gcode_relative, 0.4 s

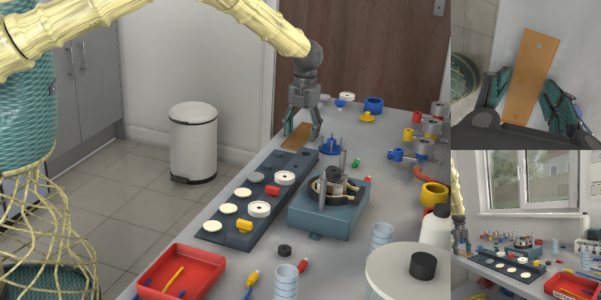R 874 116 17, 0 0 -100, 91 -41 0, 68. Camera 680 -1482 747, -1 90 -45, 100 2 1

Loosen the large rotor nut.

G91 G1 X0.2 Y-0.5 Z7.2 A0.0 B-0.2 C-0.5 S67.6
